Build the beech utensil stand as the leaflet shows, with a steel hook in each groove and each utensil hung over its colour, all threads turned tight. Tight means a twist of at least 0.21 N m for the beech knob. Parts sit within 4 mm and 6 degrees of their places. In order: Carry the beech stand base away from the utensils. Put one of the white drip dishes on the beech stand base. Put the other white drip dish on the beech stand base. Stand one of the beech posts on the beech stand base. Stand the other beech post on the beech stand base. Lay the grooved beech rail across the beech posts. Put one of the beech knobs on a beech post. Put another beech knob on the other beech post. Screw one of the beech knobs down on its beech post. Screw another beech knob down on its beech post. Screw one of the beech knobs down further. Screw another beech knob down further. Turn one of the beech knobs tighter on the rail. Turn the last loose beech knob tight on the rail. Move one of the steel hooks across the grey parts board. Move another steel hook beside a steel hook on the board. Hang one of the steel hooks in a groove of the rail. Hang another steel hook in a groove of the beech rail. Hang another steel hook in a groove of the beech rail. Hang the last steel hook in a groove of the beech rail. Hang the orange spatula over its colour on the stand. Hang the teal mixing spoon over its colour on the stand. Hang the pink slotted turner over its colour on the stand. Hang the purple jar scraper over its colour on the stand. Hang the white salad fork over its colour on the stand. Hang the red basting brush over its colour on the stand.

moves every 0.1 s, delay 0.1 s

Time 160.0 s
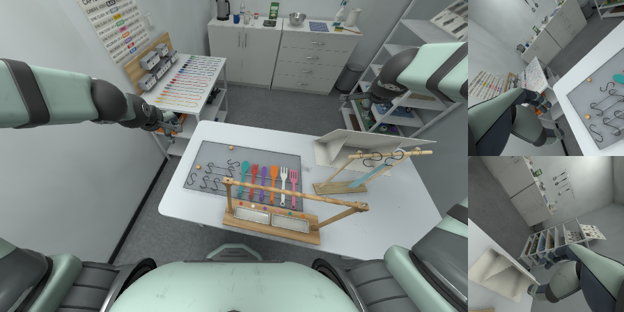C556 R611587356531595502547483587040t513513605i520566606m505565605r492534555e581516270 L449598337500600500499500400040t512487605i520434605m505434605r492466555e425507260 E500555

B545529534
B541526530
B535522526
B528517521
B520512516
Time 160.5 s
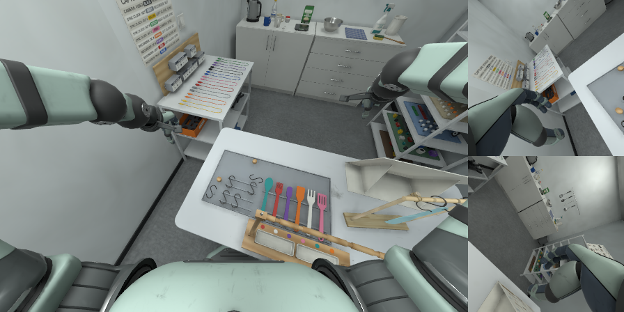C556 R611586355531595502547483587040t513513605i520566606m505565605r492534555e583516268 L450598336500600500499500400040t512487605i520434605m505434605r492466555e426506258 E500555

R502499497 B512507509
hold
hold
L505504497 B500500500
L506512499500501500500
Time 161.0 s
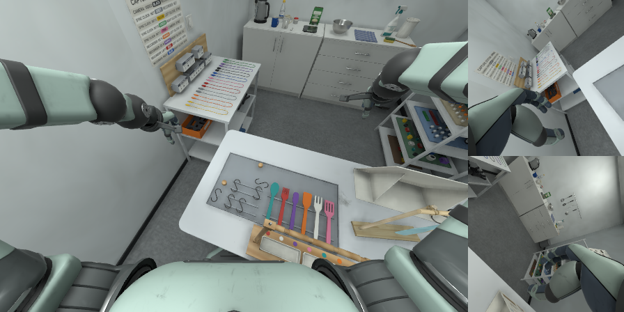C556 R611586356531595503547482587040t513513605i520566606m505565605r492534555e581516270 L450598337500600500499500400040t512487605i520434605m505434605r492466555e425507261 E500555

L509526502500503500500
L513537504500505500500
L517544502500505500500
L520546499500505500500
L521546498501506500500
